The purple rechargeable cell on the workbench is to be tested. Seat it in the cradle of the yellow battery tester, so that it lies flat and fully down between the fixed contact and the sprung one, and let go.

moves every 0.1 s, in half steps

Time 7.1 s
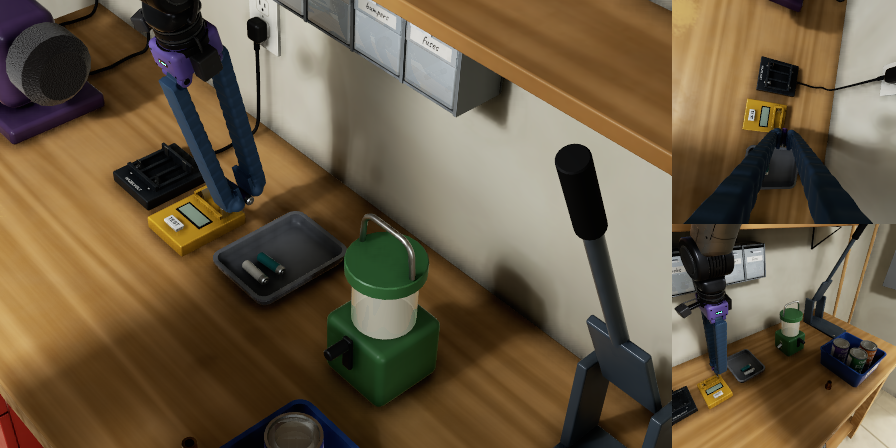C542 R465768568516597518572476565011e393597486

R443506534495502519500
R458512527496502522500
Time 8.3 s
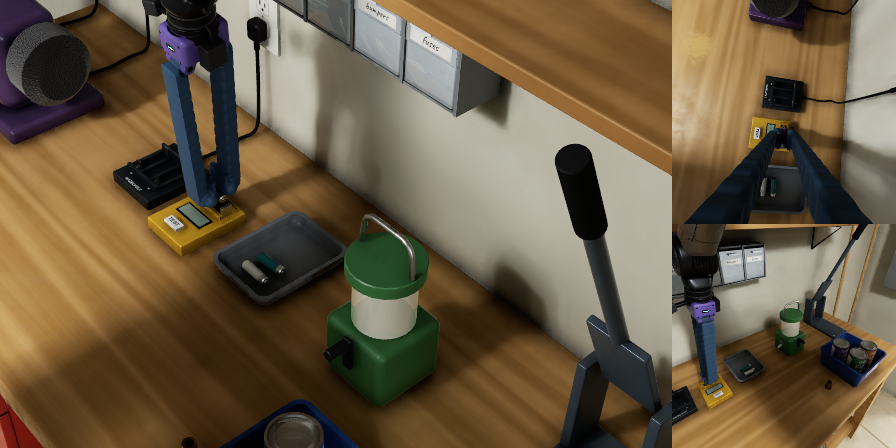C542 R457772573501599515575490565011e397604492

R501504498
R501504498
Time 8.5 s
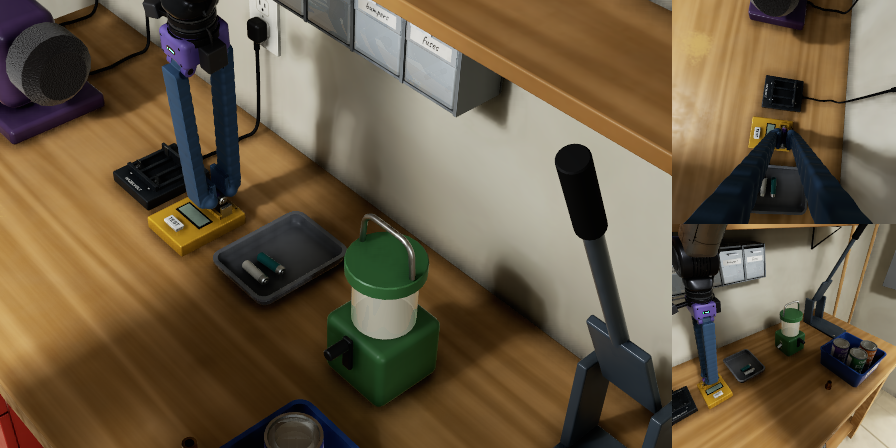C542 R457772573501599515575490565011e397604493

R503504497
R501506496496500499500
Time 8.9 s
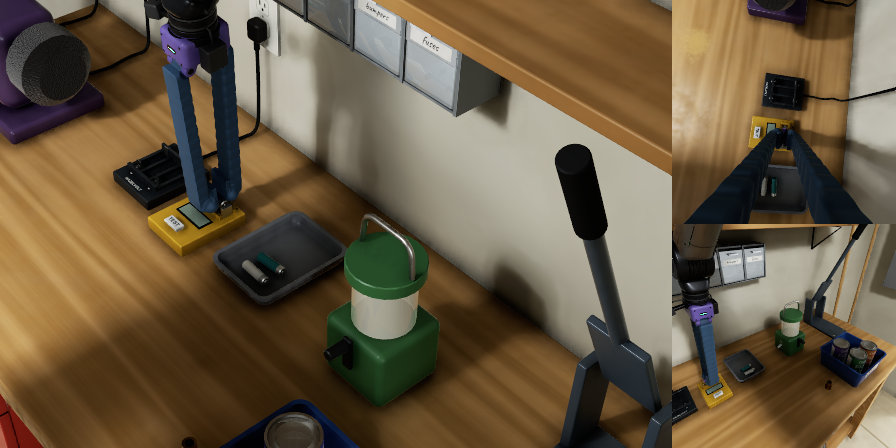C542 R457774573502599510576492565011e398606495

R499508502485500495500
R497508501491500497500
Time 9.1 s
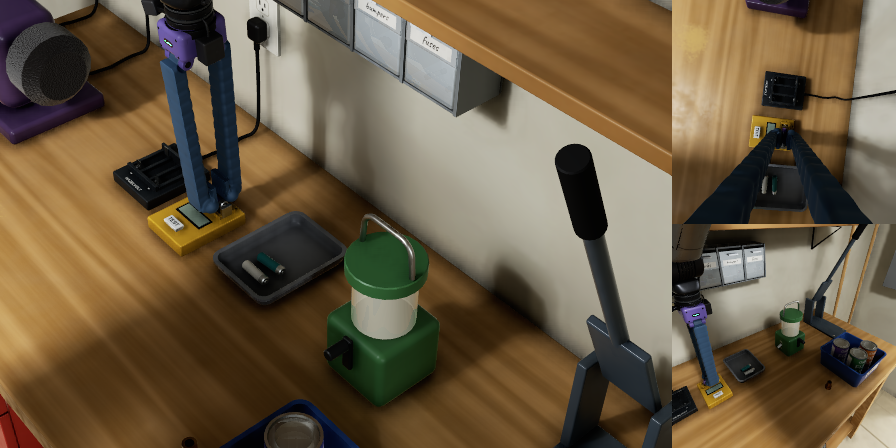C542 R457775573504600504576494565011e397608498

R500510500496500499500
R501508498
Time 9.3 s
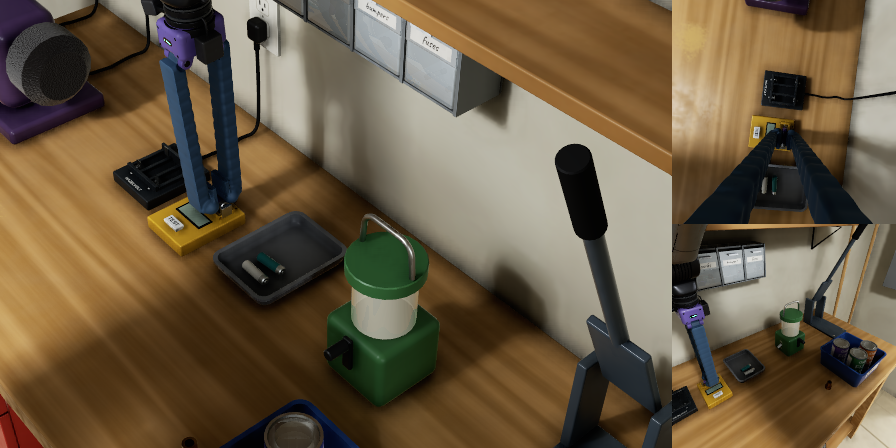C542 R457775573504600504576494565011e397609500

hold
hold
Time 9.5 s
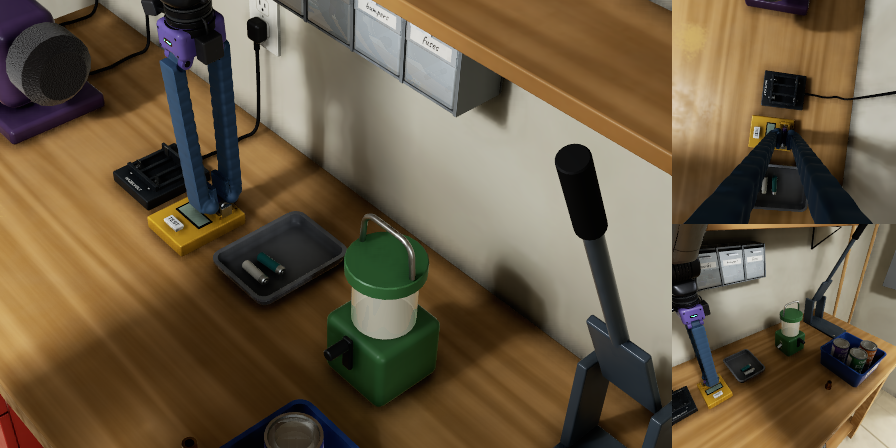C542 R457775573504600504576494565011e397609500

R499504497500500500510
R499500497500500500506
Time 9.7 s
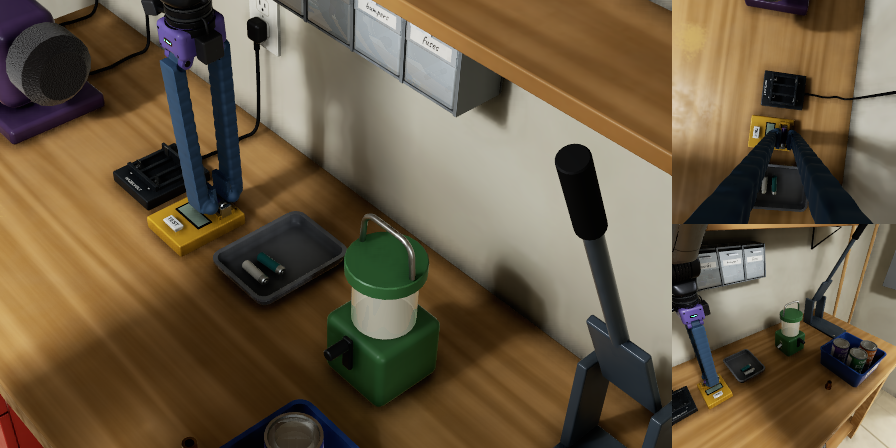C542 R457775573504600504576494565021e397609499

R499498497
R498494499
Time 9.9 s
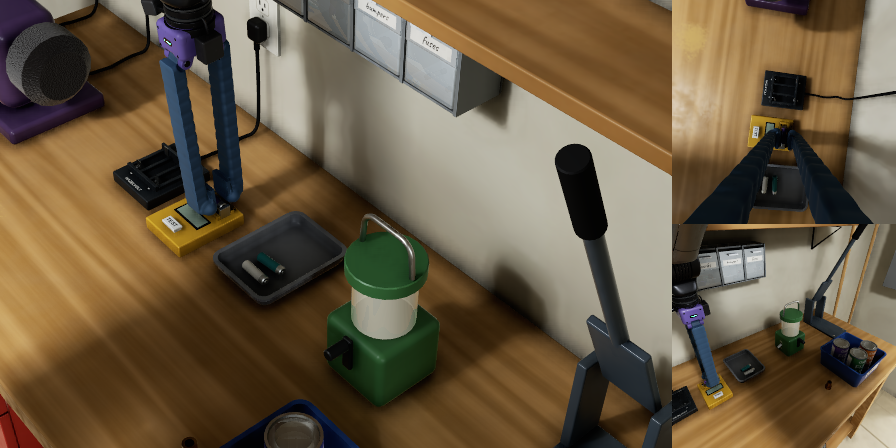C542 R457775573504600504576494565017e397609499

R500486500
R500480500
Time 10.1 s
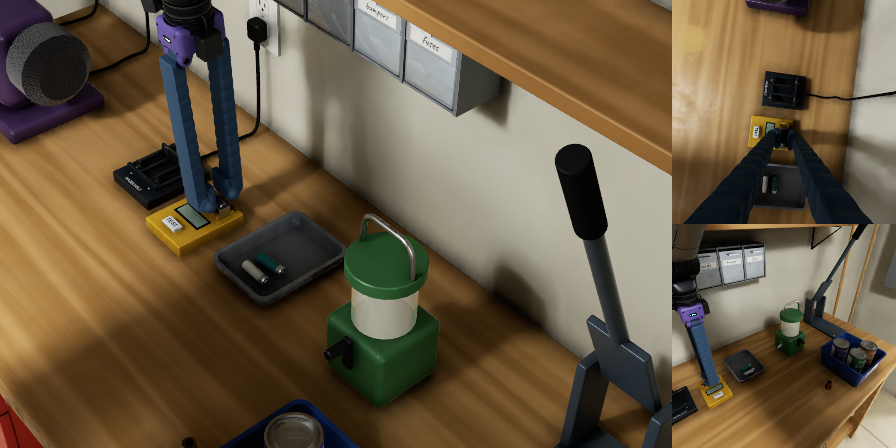C542 R457774573504600504576494565017e396609499

R501486498
hold
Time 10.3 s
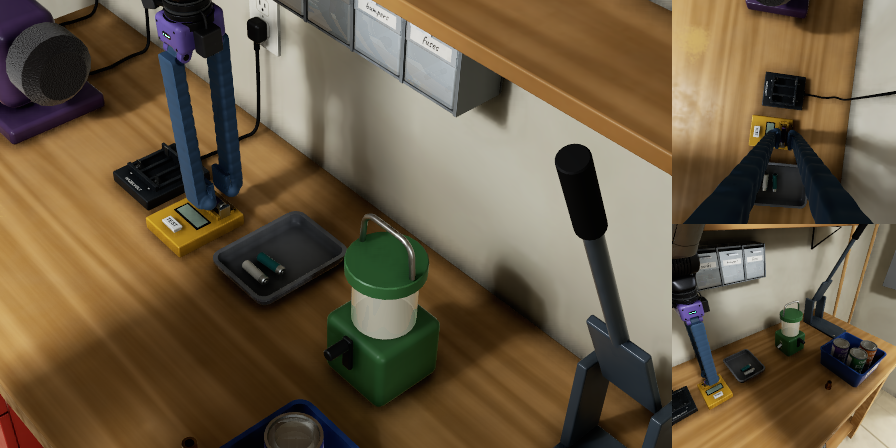C542 R457773573504600504576494565017e396608499

R500498500
R500498500500500500483
hold
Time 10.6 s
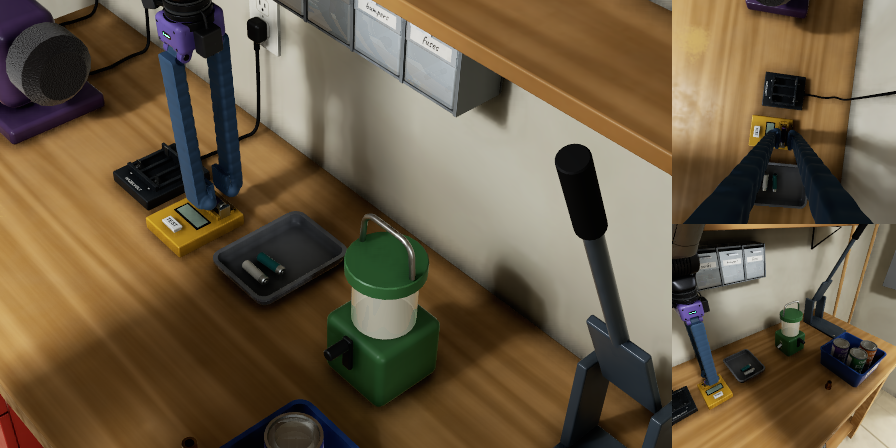C542 R457773573504600504576494565012e396608499

hold
hold
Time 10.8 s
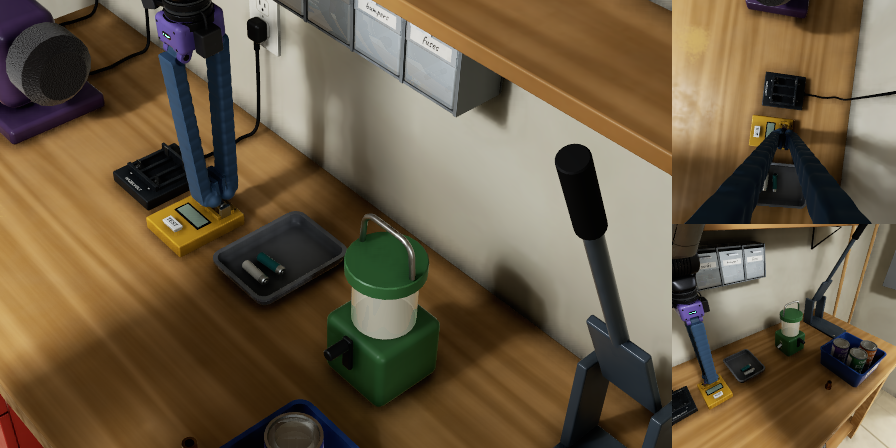C542 R457773573504600504576494565000e396608499

hold
R500506500
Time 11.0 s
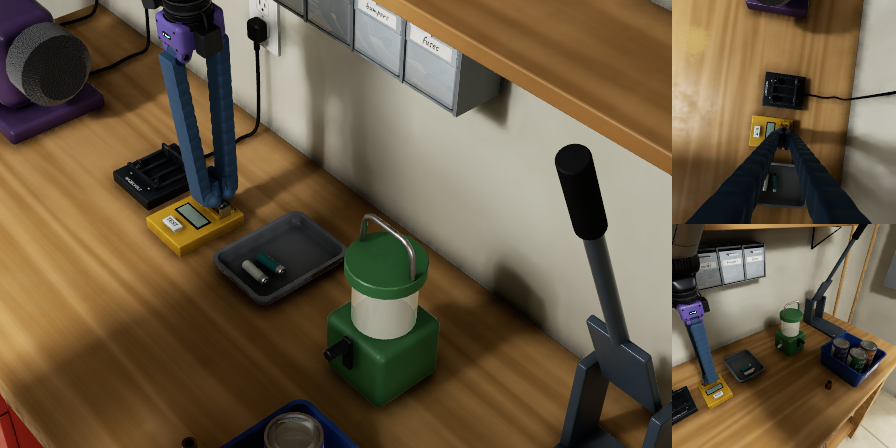C542 R457773573504600504576494565000e396608499

R500512500
R500520500
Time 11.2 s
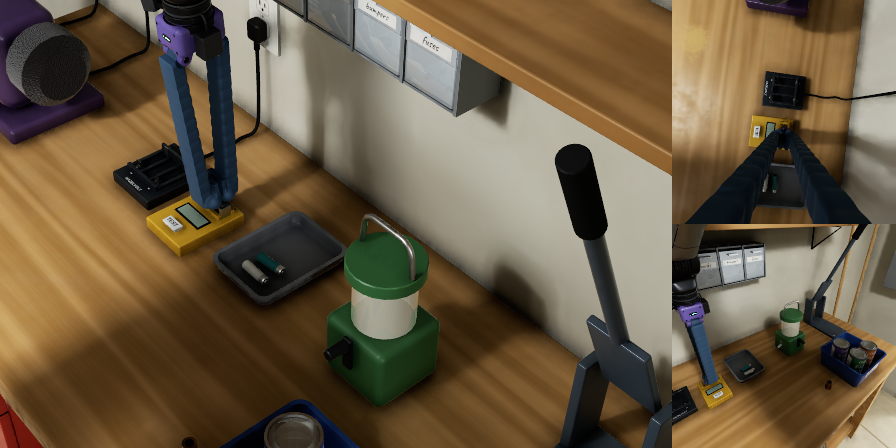C542 R457774573504600504576494565000e396608499

R500522500
R500516500
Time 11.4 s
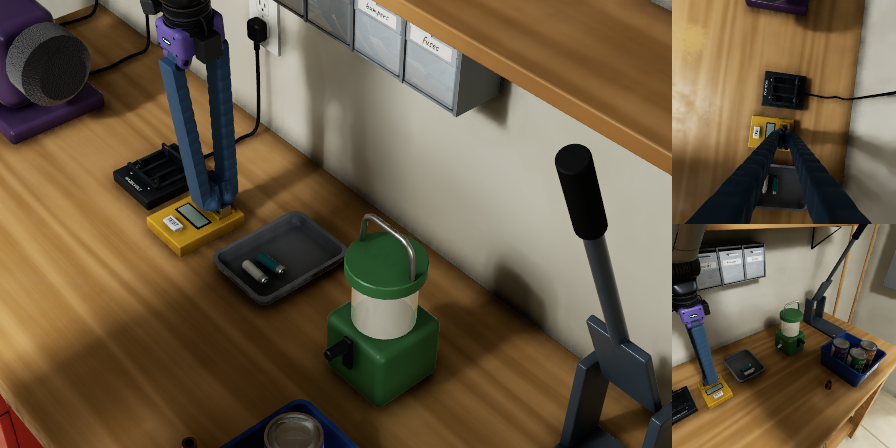C542 R457775573504600504576494565000e396609499

hold
hold
R500498500503500497510
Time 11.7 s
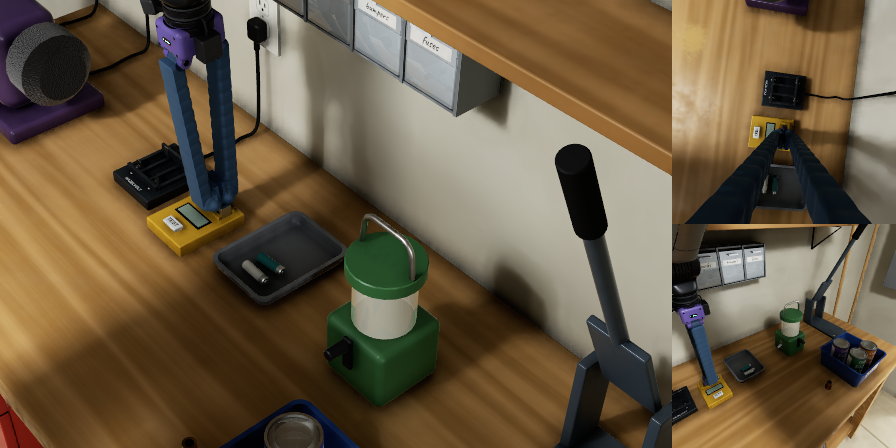C542 R457775573504600504576494565000e396609499

R498482499508500495512
R496462494514500490500
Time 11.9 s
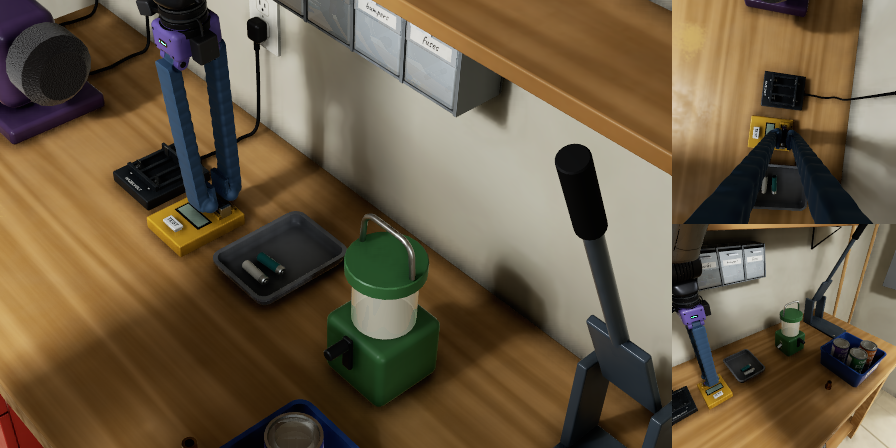C542 R457774573506600507576491565018e395606497

R493450489517500487536
R490448486517500487500
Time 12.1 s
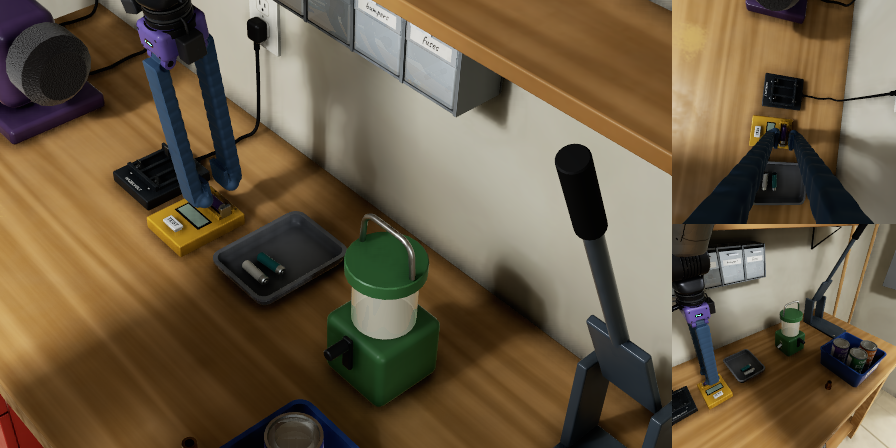C542 R456770572510599512575485564023e390599491

R487450484517500487540
R487454483515500488536
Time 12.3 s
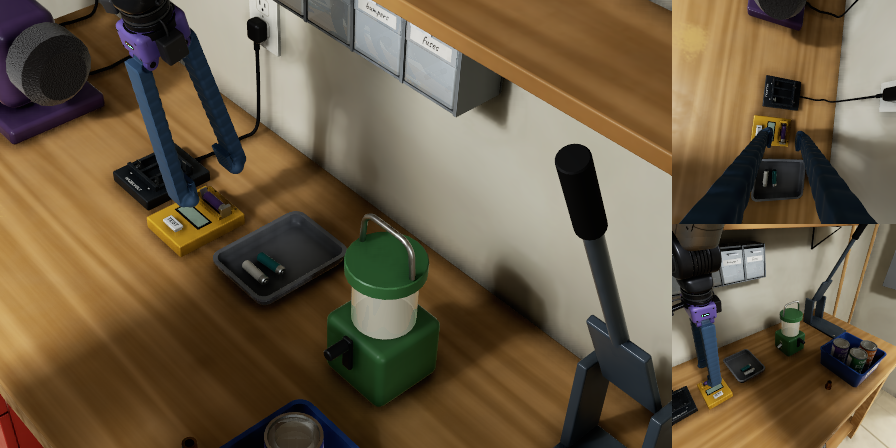C542 R455763570517596521574474562070e385592485

R487462483512500491500
R493476489508500496500
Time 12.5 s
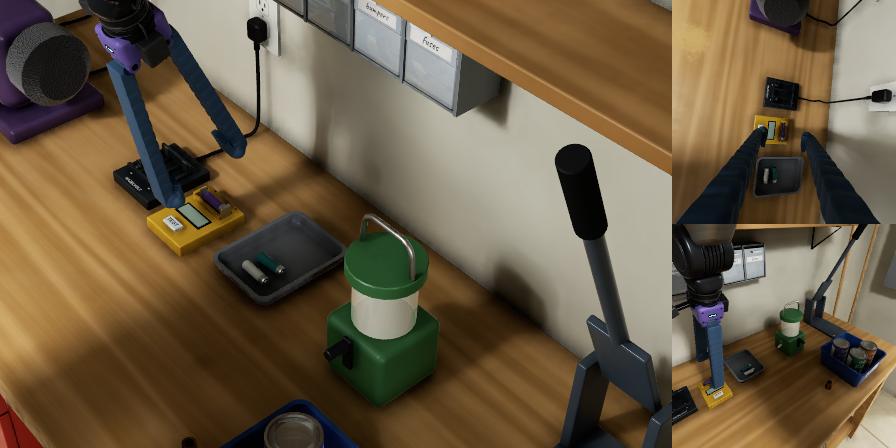C542 R453759568521594526573468561090e381587479

R496486494504500499500
R499492497
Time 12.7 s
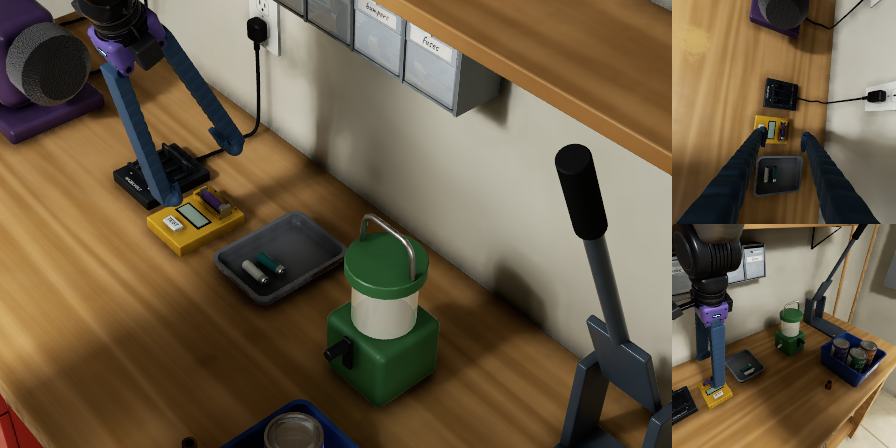C542 R453758567521594528572466560090e380585477

hold
R500498500
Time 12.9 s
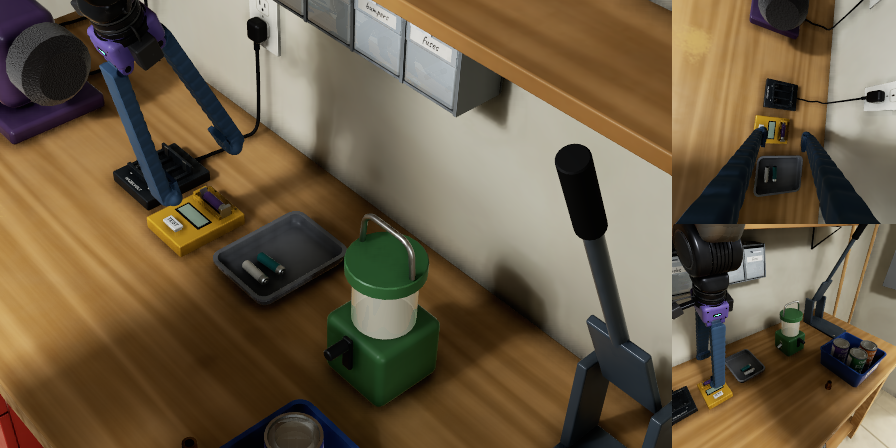C542 R453757567521594528572466560090e380585477

hold
hold
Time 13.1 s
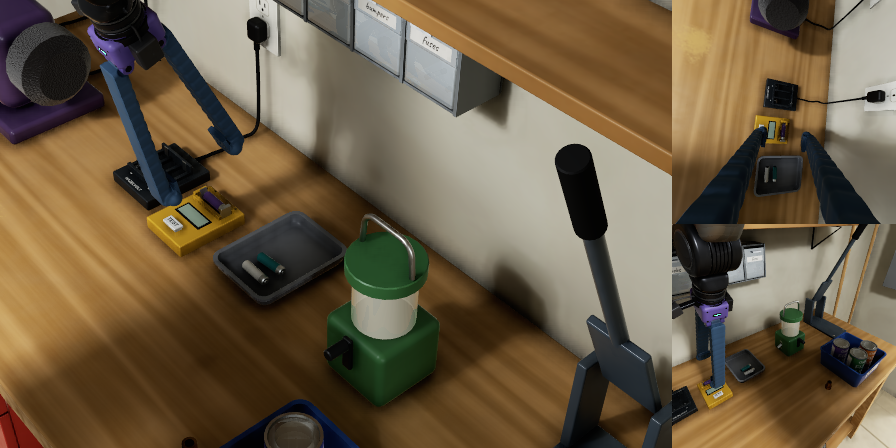C542 R452757567521594528573466560090e380585477

hold
hold
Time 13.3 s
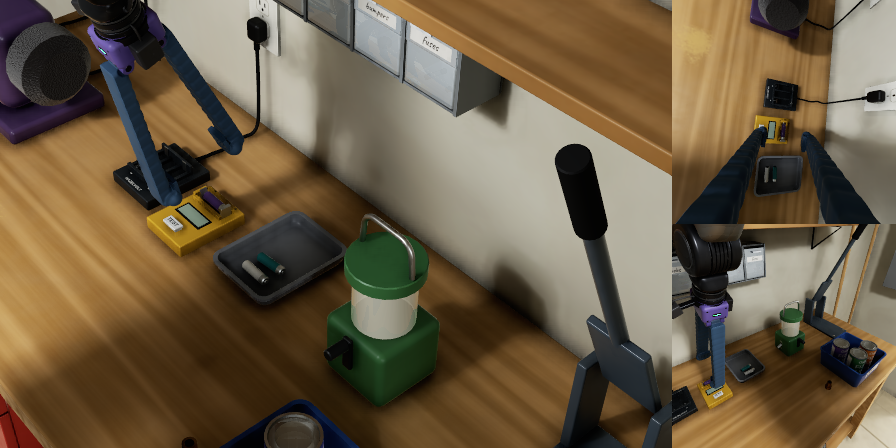C542 R452757567521594528573466560090e380585477

hold
hold
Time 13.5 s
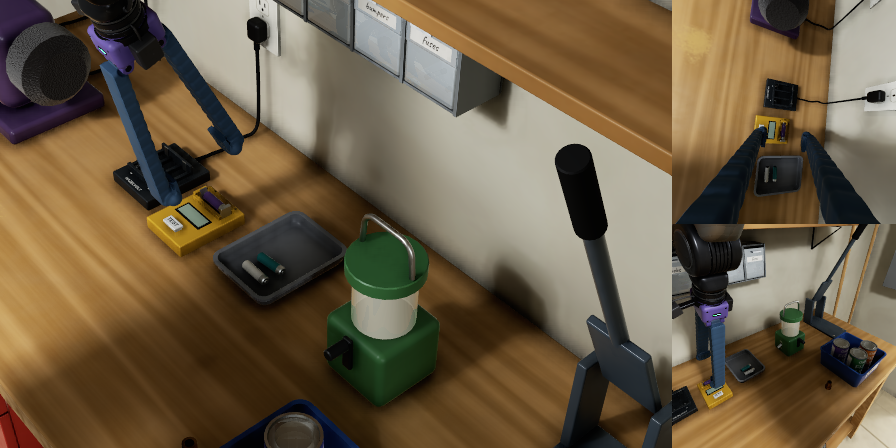C542 R452757567521594528573466560090e380585477

hold
hold
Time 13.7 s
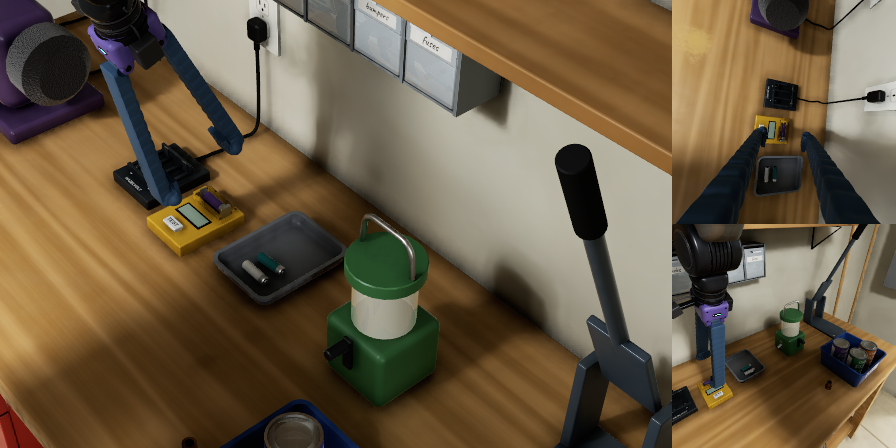C542 R452757567521594528573466560090e380585477

done
